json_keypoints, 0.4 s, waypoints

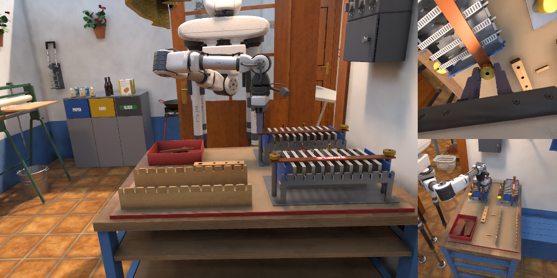R 618 119 136, 0 -1 -100, 96 -27 0, 25. Base. Camera 1578 -3 391, -96 -6 -29, -5 100 -5
{"arm": {"points": [617.7, 119.8, 256.1, 596.1, 125.2, 136.0, 639.4, 112.9, 136.1]}, "base": [0.0, 0.0, 0.000]}

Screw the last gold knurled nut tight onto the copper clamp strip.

{"arm": {"points": [617.7, 119.8, 256.3, 615.3, 128.8, 136.2, 620.9, 109.6, 136.3]}, "base": [-0.6, 0.2, 0.000]}
